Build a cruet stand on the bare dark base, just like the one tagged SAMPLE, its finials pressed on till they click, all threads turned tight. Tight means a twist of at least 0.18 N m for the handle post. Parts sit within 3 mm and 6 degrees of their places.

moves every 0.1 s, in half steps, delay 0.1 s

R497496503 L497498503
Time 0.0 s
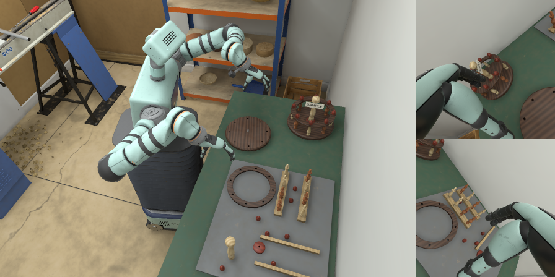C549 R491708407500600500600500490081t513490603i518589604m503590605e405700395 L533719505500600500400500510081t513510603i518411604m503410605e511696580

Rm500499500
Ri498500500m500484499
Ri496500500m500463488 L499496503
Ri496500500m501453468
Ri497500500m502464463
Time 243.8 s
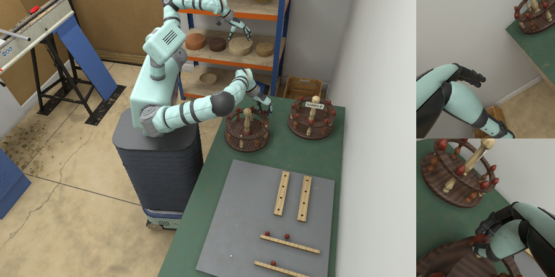C549 R544757506500600500588500452010t513527604i521550605m505550605e496690451 L522719606500600500401500510081t513510603i518411604m503410605e436686646

R497508499
R497506499
R497504499t500506498i499497499
R497502497
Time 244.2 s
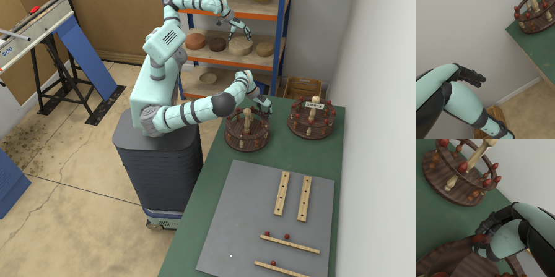C549 R544759507500600500588500453010t513527604i521550605m505550605e497691452 L522719606500600500401500510081t513510603i518411604m503410605e436686646

R498500496
hold
R497498499
hold
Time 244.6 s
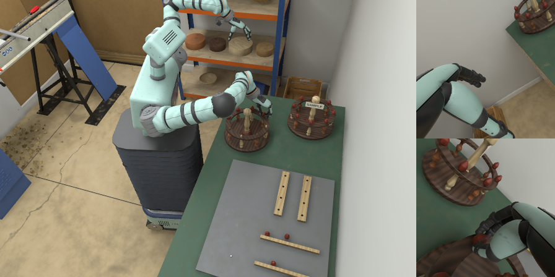C549 R545759506500600500588500452011t513527604i520550605m505550605e497691451 L522719606500600500401500510081t513510603i518411604m503410605e436686646

hold
Rt501505499m500497499
R497496499t500502500i500499500m500499500
R497494499t500499500i500501500m500501500
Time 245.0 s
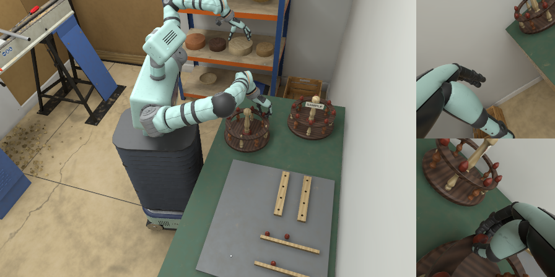C549 R544759507500600500588500452011t513526604i520550605m505550605e497691452 L522719606500600500401500510081t513510603i518411604m503410605e436686646

R499492498t500499500i500502500
R498484496t500498500i500502500m500502500
R495476498t500498500i500503500m500503500
R487476499t500494500i500506500m500508500
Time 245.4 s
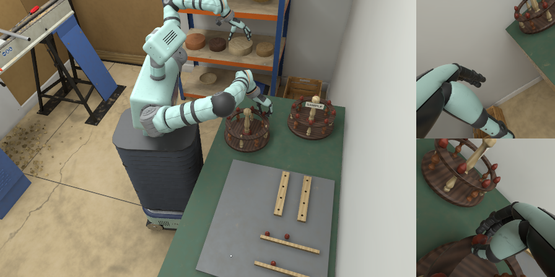C549 R545757506500600500588500452015t513525604i520552605m505552605e497690451 L522719606500600500401500510081t513510603i518411604m503410605e436686646

R478478500t500495500i500506500
R477480501i500505500
R477484501
R485496500
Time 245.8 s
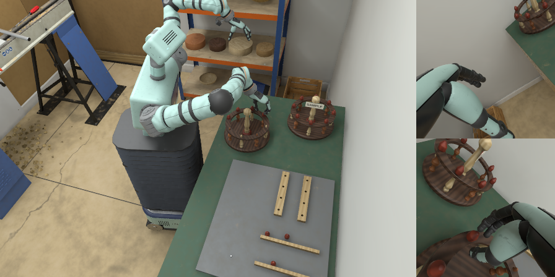C549 R540753507500600500588500453027t512520604i520559605m505559605e494686451 L522719606500600500401500510081t513510603i518411604m503410605e436686646

R493508499t500499500
R497514499
R497518499500500500500
R497522499i500502501
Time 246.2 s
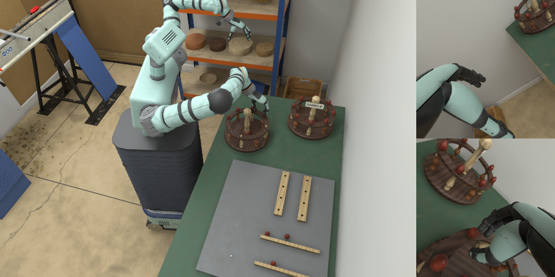C549 R539754507502600500588499453027t512519604i520557604m505559605e495686451 L522719606500600500401500510081t513510603i518411604m503410605e436686646

R498524496
R498522496i500503502
R498514496i500504502
R498496496
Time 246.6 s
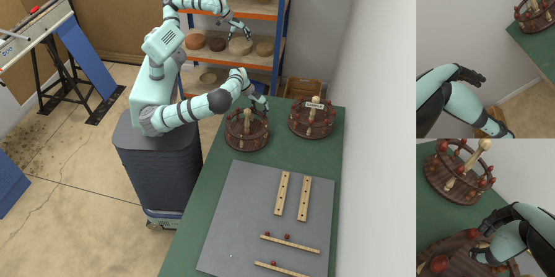C549 R539754507503600500588498453027t512519604i520558604m505559605e495686451 L522719606500600500401500510081t513510603i518411604m503410605e436686646

R498480496i500504502
R497478499i500503501
Ri500499500
R493492499i500498499
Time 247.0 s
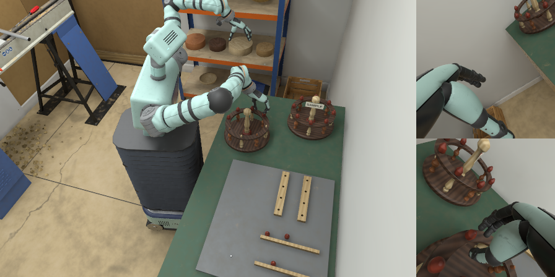C549 R540752507500600500588499452029t512519604i520562606m505559605e494684451 L523719606500600500401500510081t513510603i518411604m503410605e436686646

hold
hold
hold
R501498497
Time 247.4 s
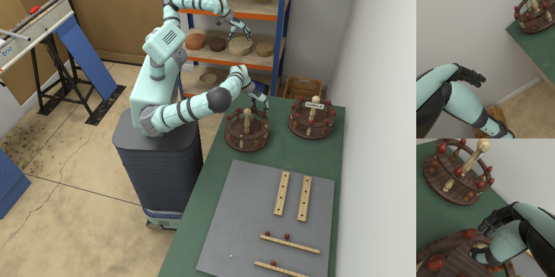C549 R539751507500600500588500452028t512519604i520560605m505559605e494684451 L522719606500600500401500510081t513510603i518411604m503410605e436686646

hold
R497498497
hold
hold
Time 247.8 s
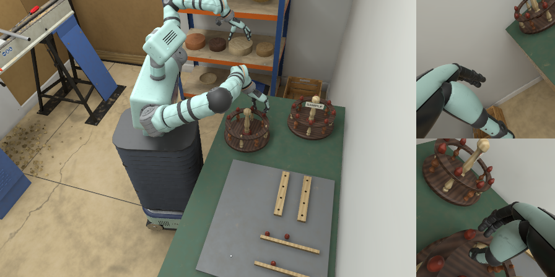C549 R539751507500600500588500453028t512519604i520560605m505559605e494684451 L522719606500600500401500510081t513510603i518411604m503410605e436686646

R499498498
R499488498
R497468499
R497446499
R497426497
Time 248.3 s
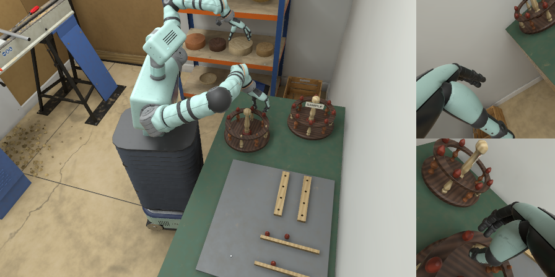C549 R540747507500600500588500453028t512519604i520560605m505559605e492681451 L523719606500600500401500510081t513510603i518411604m503410605e436686646

R497424497
R497434499
R497456499
R498480496
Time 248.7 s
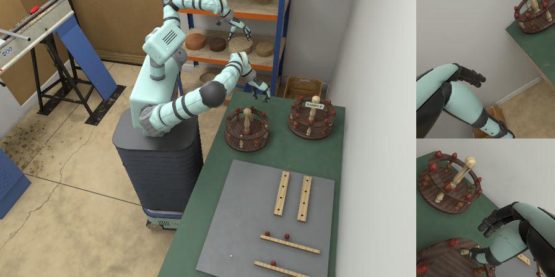C549 R540733507500600500588500453028t512519604i520560605m505559605e488675450 L522719606500600500401500510081t513510603i518411604m503410605e436686646

hold
hold
R497498499
B499497501
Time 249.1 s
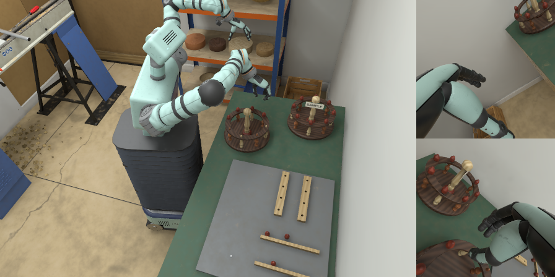C549 R540732507500600500588500453028t512519604i520560605m505559605e488675450 L522719606500600500401500510081t513510603i518411604m503410605e436686646

B498490503
B495480505
B492469508
B490459511
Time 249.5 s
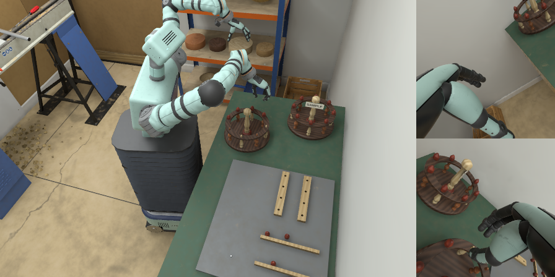C549 R538732504500600499589500454028t512519604i520560605m505559605e486675443 L520720602500600499400500509081t513510603i518411604m503410605e431686638

B488451513
R496496495 B487445514
B486440515
B485437516
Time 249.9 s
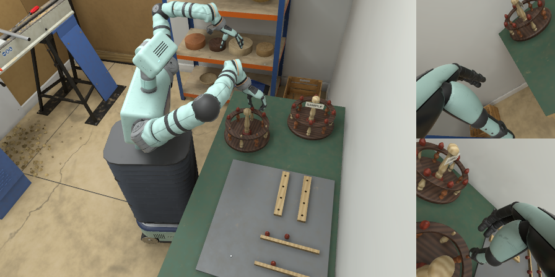C549 R531731486500600500590500457028t512519604i520560605m505559605e482675423 L508719583500600500400500505081t513510603i518411604m503410605e418686615

B484436517
B485437517
B486440516
B487445514
